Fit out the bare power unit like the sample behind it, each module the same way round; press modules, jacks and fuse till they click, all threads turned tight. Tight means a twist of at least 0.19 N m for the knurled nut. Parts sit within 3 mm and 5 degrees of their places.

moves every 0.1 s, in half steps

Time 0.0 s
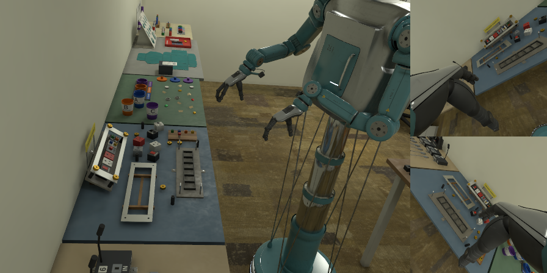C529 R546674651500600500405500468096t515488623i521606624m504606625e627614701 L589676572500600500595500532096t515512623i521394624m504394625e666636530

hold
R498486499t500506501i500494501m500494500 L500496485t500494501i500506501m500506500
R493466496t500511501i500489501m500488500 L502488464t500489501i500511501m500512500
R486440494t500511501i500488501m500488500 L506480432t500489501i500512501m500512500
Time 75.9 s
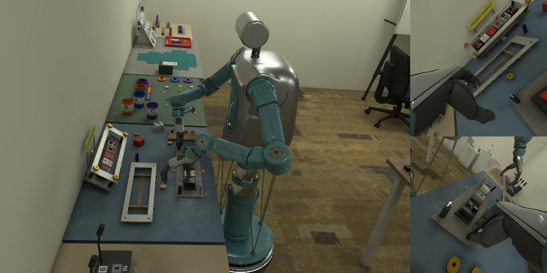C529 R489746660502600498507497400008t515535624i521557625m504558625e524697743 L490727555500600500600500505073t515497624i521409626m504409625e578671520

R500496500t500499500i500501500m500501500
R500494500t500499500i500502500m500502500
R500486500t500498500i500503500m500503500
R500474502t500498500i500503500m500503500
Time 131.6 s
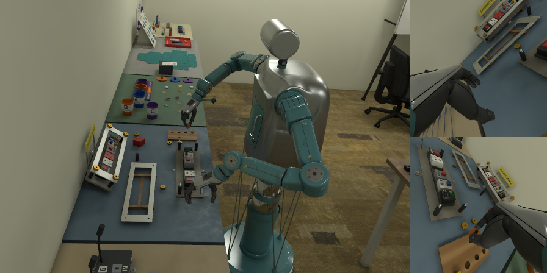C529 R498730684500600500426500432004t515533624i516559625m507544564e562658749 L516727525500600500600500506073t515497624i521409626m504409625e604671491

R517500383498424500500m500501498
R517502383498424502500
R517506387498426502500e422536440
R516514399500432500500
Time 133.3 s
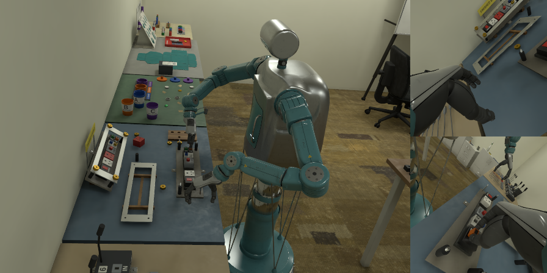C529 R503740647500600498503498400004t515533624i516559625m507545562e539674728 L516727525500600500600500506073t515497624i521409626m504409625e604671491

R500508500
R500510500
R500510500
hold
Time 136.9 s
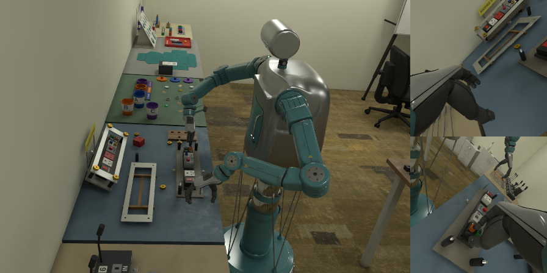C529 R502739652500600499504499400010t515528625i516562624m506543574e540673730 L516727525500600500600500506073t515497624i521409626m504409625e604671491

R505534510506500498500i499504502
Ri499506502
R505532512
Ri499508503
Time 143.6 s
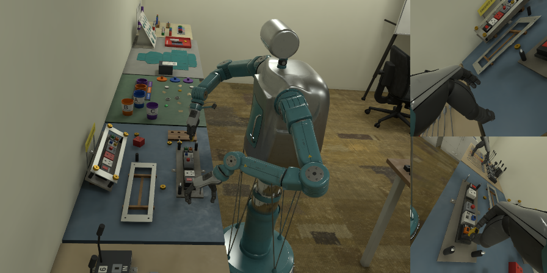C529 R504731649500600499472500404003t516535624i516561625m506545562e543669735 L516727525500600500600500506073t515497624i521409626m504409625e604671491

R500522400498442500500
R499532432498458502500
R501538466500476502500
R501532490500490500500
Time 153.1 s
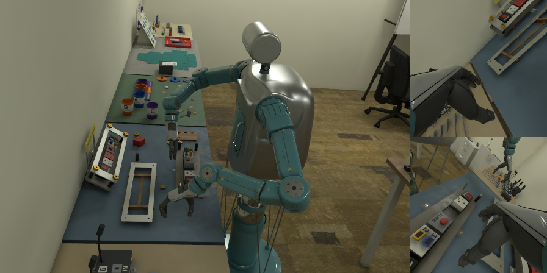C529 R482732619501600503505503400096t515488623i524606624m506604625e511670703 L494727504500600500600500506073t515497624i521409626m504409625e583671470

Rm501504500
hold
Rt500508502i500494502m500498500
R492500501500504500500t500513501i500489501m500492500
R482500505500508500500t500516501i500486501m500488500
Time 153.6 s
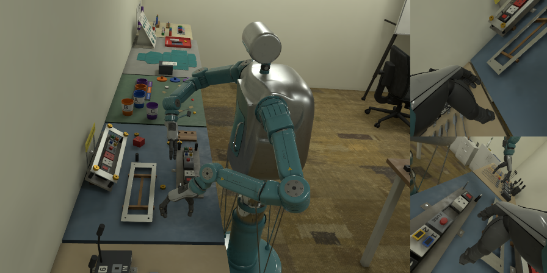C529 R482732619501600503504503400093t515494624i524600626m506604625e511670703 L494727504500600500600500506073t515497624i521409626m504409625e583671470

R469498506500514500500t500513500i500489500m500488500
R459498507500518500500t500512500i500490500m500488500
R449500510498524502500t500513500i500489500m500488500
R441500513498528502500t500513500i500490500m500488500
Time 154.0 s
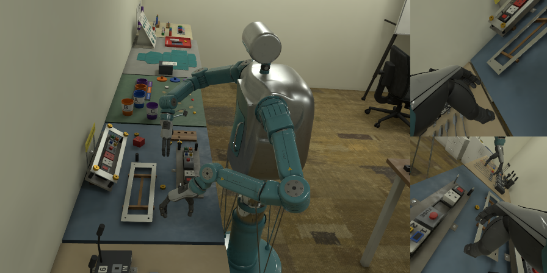C529 R474732621501600502491502400061t515511624i524586626m506588625e511670702 L494727504500600500600500506073t515497624i521409626m504409625e583671470

R435500515500530500500t500511500i500490500m500488500
R431500514500532500500t500509500i500488500m500488500
R429500514500532502500t500507500i500489500m500488500
R429500514500534502500t500501500i500498500m500498500
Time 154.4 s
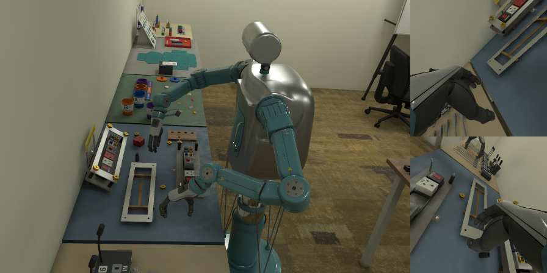C529 R460732624502600501469502405035t515523624i524572626m506573625e509670700 L494727504500600500600500506073t515497624i521409626m504409625e583671470

R429502514498534502500i500497500m500499500
R433506513498532502500t500499500m500499500e486496481
R439510513500528502500t500505499i499494499m500495499
R445514512502526502500t500501500i500498500m500498500
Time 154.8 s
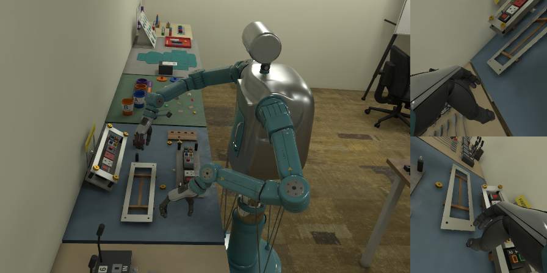C529 R445733627501600500448501414031t515523624i524569626m506570625e506670696 L494727504500600500600500506073t515497624i521409626m504409625e583671470

R457522509500524502500t500502500i500499500m500499500
R467526505500520502500t500506499i500498499m500498499
R482528505500516502500t500501500i500501500m500499500
R492528501500510502500
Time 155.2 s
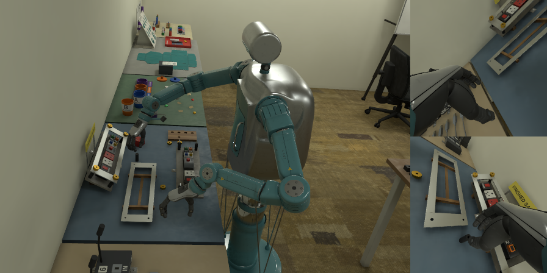C529 R438738628501600500436500423025t515528624i524566625m506568625e505672692 L494727504500600500600500506073t515497624i521409626m504409625e583671470

R498524502500506502500
R500518500
R498510500
hold
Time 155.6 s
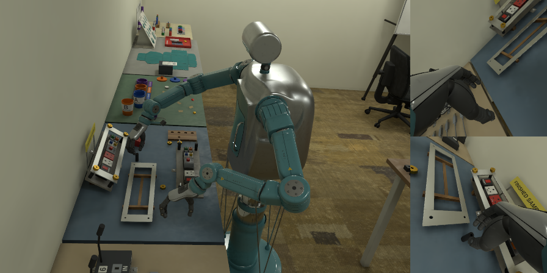C529 R438742628500600500434500425028t515526624i524568626m506569625e506674691 L494727504500600500600500506073t515497624i521409626m504409625e583671470

R500500500
hold
hold
hold
R502512500t500501500i500497500m500498500
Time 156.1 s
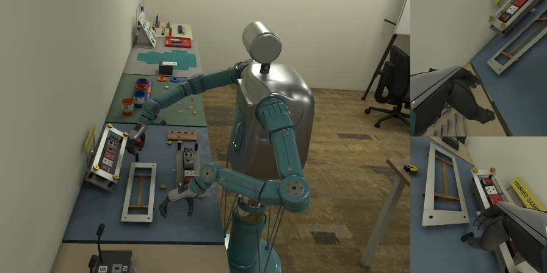C529 R438742628500600500434500425028t515526624i524568626m506569625e506674691 L494727504500600500600500506073t515497624i521409626m504409625e583671470

R504522500t500504500i500494500m500495500
R504528500
R502524500t500504500i500494500m500495500
R500514502t500503500i500494500m500495500
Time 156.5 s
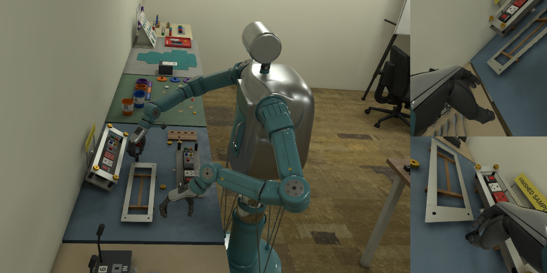C529 R438747628500600500434500425017t515530624i524562626m506563625e506676690 L494727504500600500600500506073t515497624i521409626m504409625e583671470

Rt500503500i500494500m500495500
Rt500503500i500494499m500495500
R500500500t500504500i500494499m500495500
Rt500504500i500494500m500495500
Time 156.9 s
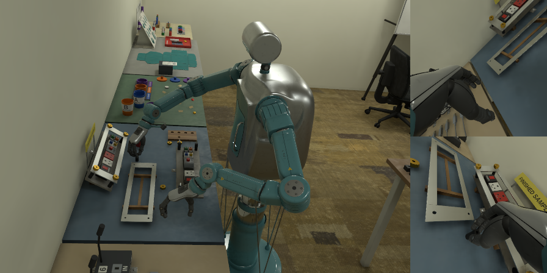C529 R438747629500600500434500425009t515532624i524555625m506558626e506676690 L494727504500600500600500506073t515497624i521409626m504409625e583671470

Rt499500500i500498500m500499500
Rt500504499i499499499m500499499
Rt501509497i499499498m500497498
Rt502512496i499497498m500495497
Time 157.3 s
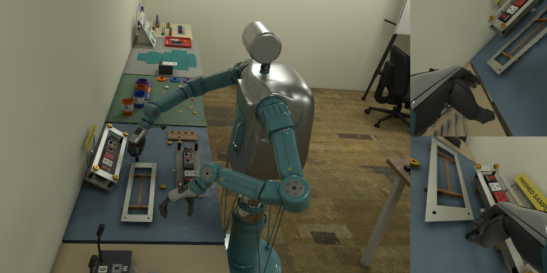C529 R438747629500600500434500425008t515533624i524555625m506557625e506676690 L494727504500600500600500506073t515497624i521409626m504409625e583671470

Rt501510497
Ri499495498m500494497
hold
Rm499494498
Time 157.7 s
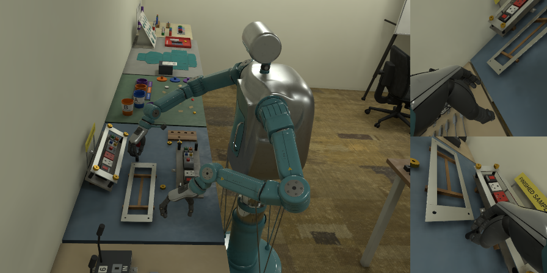C529 R438747629500600500434500425007t516534624i524554625m507557625e506676690 L494727504500600500600500506073t515497624i521409626m504409625e583671470

R500490500
R500470500500498500500
R506442495500490500500
R517414485500478500500
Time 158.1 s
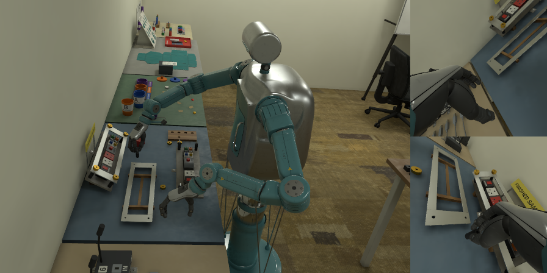C529 R439739628500600500438500422007t516534624i524554625m506557625e506674692 L494727504500600500600500506073t515497624i521409626m504409625e583671470

R543412467500468498500e492460523
R573430446500464498500e495470518
R596460430500462498500e497486508
R607482420500462500500
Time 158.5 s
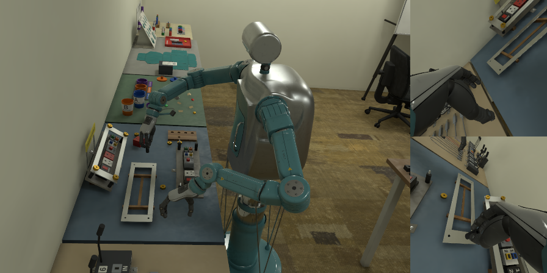C529 R455726616500600500460500408007t516534624i524554625m506557625e505668696 L494727504500600500600500506073t515497624i521409626m504409625e583671470

R609496419500462500500
R611502419500462498500
R609502419500462498500
R609500419500462498500
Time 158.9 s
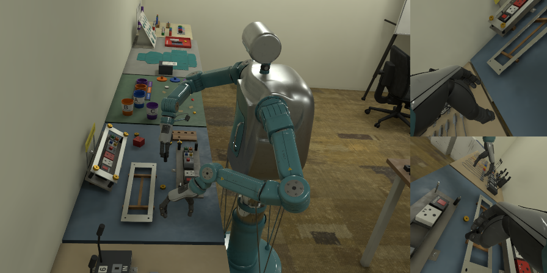C529 R478726599500600501487501401007t516534624i524554625m506557625e504671691 L494727504500600500600500506073t515497624i521409626m504409625e583671470

R609500419498464498500
R609500419498464500500e483514440
R607500420500462500500e483512432
R605500422500464500500e486512423
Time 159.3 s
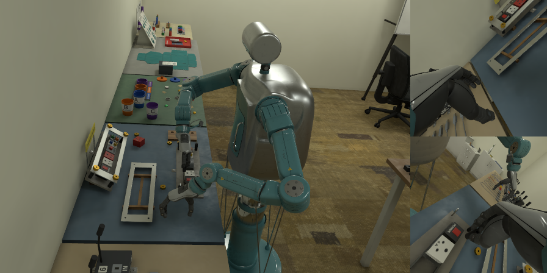C529 R500726582500600500513500401007t516534624i524554625m506557625e500674678 L494727504500600500600500506073t515497624i521409626m504409625e583671470

R598502428500466498500
R583504439500472498500
R560508457500480500500
R536516475498488500500
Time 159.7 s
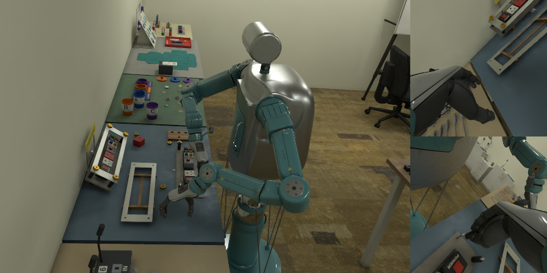C529 R516728570500600501531501405007t516534624i524554625m506557625e499677664 L494727503500600500600500506073t515497624i521409626m504409625e583671470

R517518487
hold
hold
hold
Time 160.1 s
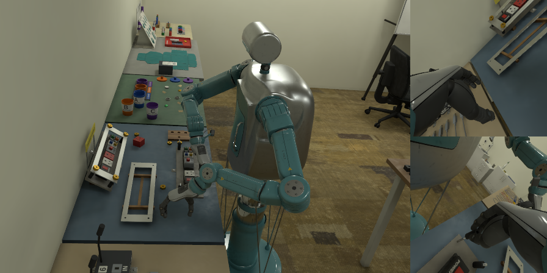C529 R517730569500600500532500405007t516534624i524554625m506557625e500679662 L494727504500600500600500506073t515497624i521409626m504409625e583671470

R500500502498500504500
R502502502498500506500
R502504502498500506500
R502506500
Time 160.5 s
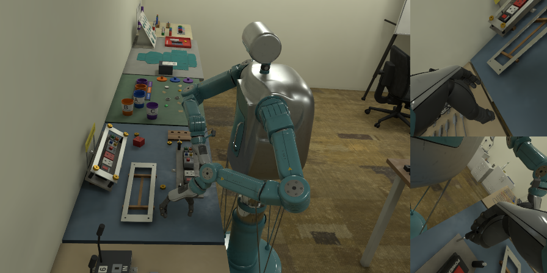C529 R517730569497600498532499405007t516534624i524554625m506557625e500679663 L494727504500600500600500506073t515497624i521409626m504409625e583671470

R500508500500500502500
R500508500
R500508500
R500508500
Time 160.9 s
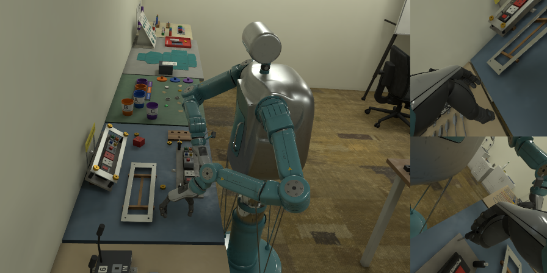C529 R517732569496600498532500405007t516534624i524554625m506557625e501680663 L494727504500600500600500506073t515497624i521409626m504409625e583671470

R500506500
hold
Rt499509497
hold
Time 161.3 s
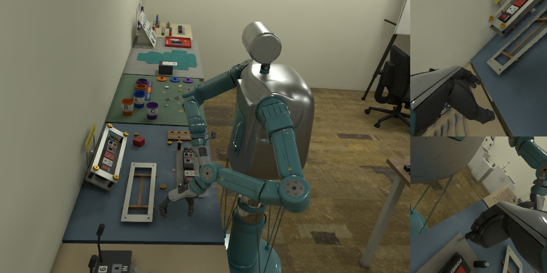C529 R517732569496600498532500405007t515534624i524554625m506557625e501680663 L494727504500600500600500506073t515497624i521409626m504409625e583671470

hold
R500518500
R500538500
R500550500
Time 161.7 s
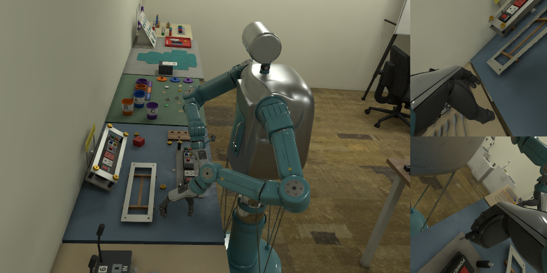C529 R517737569496600498532500405007t515534624i524554625m506557625e502682663 L494727504500600500600500506073t515497624i521409626m504409625e583671470

R500552502
R500542500
R500530500
R500516500
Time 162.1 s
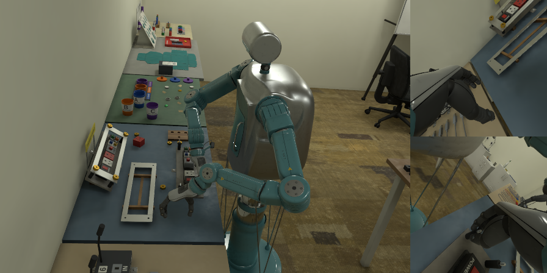C529 R517745569496600498532500405007t515534624i524554625m506557625e504685663 L494727504500600500600500506073t515497624i521409626m504409625e583671470

hold
hold
Rt501507498i499497499m500495497
R500498500t500502500i500499500m500498500
Rt500499500i500501500m500501500
